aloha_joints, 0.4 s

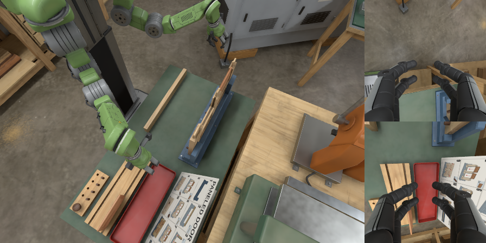R joints 29 -2 83 39 128 145 95, 518 -416 209, 18 0 -98, 98 0 18, 28, tips 19 -22 147, 18 22 146, -18 22 146, -18 -23 146. L joints 21 -23 80 65 126 128 -71, 496 390 170, 26 25 -93, 97 -7 25, 34, tips 18 25 147, 18 -25 146, -18 -25 146, -18 25 146. Torso joints 666. Base. Camera 712 -497 972, -19 38 -91, 88 47 1
[0.359, -0.406, 1.393, 1.137, 2.205, 2.226, -1.243, 0.27, 0.018, 0.025, 0.147, 0.018, -0.025, 0.146, -0.018, -0.025, 0.146, -0.018, 0.025, 0.146, 0.510, -0.027, 1.445, 0.682, 2.229, 2.531, 1.665, 0.22, 0.019, -0.022, 0.147, 0.018, 0.022, 0.146, -0.018, 0.022, 0.146, -0.018, -0.023, 0.146, 0.666, 0.000, 0.000, 0.000]

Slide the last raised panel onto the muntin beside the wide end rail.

[0.359, -0.407, 1.394, 1.137, 2.204, 2.226, -1.243, 0.27, 0.018, 0.025, 0.147, 0.018, -0.025, 0.146, -0.018, -0.026, 0.146, -0.018, 0.024, 0.146, 0.699, 0.155, 1.240, 0.624, 2.329, 2.417, 1.566, 0.23, 0.019, -0.022, 0.147, 0.018, 0.022, 0.146, -0.018, 0.022, 0.146, -0.018, -0.023, 0.146, 0.666, 0.000, 0.000, 0.000]
